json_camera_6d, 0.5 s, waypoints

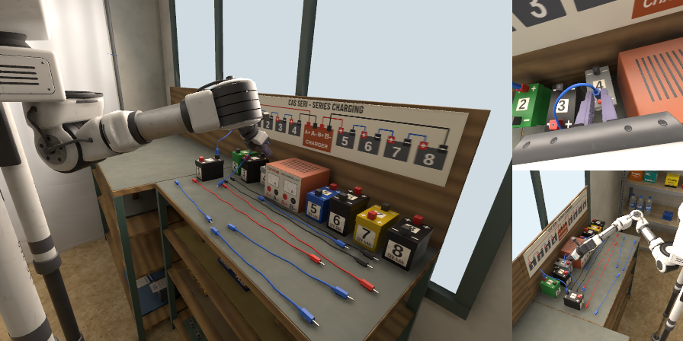R 46 -75 976, 52 53 67, 63 29 -72, 13. Base. Camera 410, 4 -94 -33
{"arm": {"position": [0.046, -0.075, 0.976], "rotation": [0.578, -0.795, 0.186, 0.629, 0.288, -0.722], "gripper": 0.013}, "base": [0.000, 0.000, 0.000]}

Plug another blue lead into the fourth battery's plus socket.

{"arm": {"position": [0.047, -0.066, 0.979], "rotation": [0.578, -0.794, 0.187, 0.630, 0.289, -0.721], "gripper": 0.000}, "base": [0.000, 0.000, 0.000]}
